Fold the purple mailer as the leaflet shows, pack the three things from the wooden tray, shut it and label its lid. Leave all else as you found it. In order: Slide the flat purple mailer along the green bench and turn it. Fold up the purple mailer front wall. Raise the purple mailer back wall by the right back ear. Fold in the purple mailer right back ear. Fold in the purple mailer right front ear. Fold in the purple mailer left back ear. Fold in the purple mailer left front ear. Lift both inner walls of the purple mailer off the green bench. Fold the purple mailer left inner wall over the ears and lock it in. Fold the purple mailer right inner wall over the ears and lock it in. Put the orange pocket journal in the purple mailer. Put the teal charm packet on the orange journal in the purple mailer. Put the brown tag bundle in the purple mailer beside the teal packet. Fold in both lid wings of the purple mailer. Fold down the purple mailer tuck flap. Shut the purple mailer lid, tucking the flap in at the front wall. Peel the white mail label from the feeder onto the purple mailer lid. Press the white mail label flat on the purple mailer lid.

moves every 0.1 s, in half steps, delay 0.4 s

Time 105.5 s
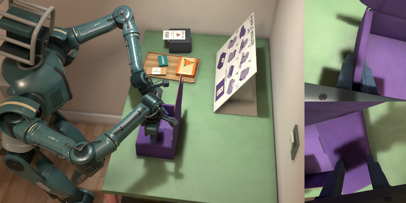C547 R490826505502600509481509402042e432781450 L504845556552585491482500402009e459767628

R503536490494500501500
R505544489496500500497
R504546485
R502546486498502496487
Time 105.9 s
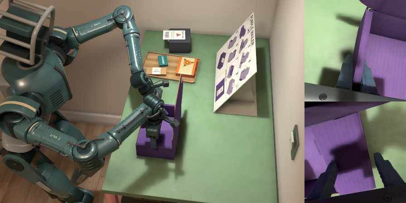C547 R491831504501600502481502402067e434781453 L504845556552585491482500402009e459767627

R503538490496502484500
R505528491493502473485
R504518498492500467500
R504514498492500465484
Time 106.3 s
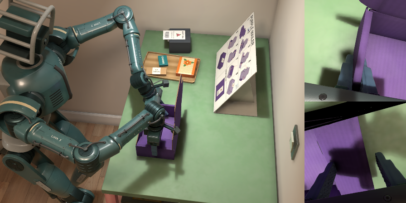C547 R491840502501600500481500402065e434785453 L504845556552585491482500402009e460766627

R506514495492500467500
R507510493493500469483e484502480
R507508493495500470500e486502483
R507508489493502473489e486504483
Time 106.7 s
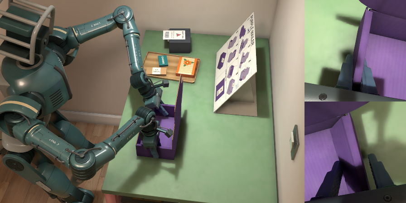C547 R492845501521598496481500402041e431787448 L504845556552585491482500402009e460766627

R505510489494502479500
R505512489495502487490
R505512491495502494490
R505514491498502498491
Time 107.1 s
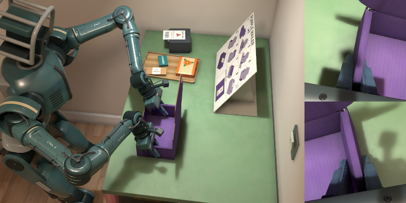C547 R493846500544589492482501402023e427788443 L504845556552585491483500402009e459767627

R505514493498504500491
R505514493496504502492
R506514495496502502492
R504514496496502502493
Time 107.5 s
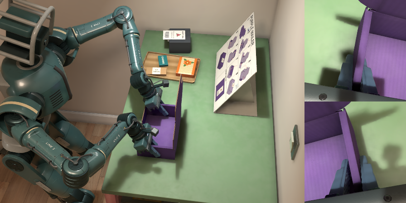C547 R494846500553584492483501402017e425789441 L504845556552585491483500401009e459767627

R504514496498502502493
R504514496498502502494
R504514498498502502494
R504512498498502502495
